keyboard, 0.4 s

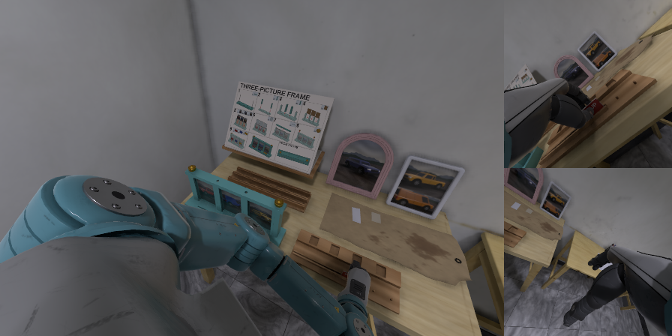R 483 322 -121, 0 100 0, 77 0 64, 96, tips 15 -12 123, 21 106 124, 4 106 125. L 294 637 245, 22 89 39, -44 45 -78, 4, tips 18 -55 118, 21 -74 125, 4 -74 125. Base. Head 51 39. Camera 665, 0 63 77, 100 0 0

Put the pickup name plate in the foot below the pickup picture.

L> x4 index 0 7 -1 middle 0 5 0
